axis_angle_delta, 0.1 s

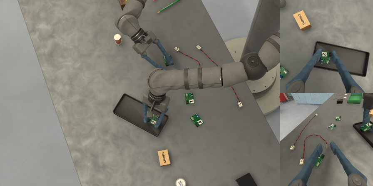R 583 -27 48, -22 79 -57, 96 29 3, 30. L 770 137 30, 33 18 -93, 48 -88 0, 32. Camera 978 609 1686, -13 -34 -93, -83 56 -9

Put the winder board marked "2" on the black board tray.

right position: 1.3 -4.5 3.9; rotation: 0.39 0.48 0.79 0.2; gripper: 7.0
left position: 0.0 0.0 -0.4; rotation: -0.17 -0.72 0.67 0.2; gripper: 0.1
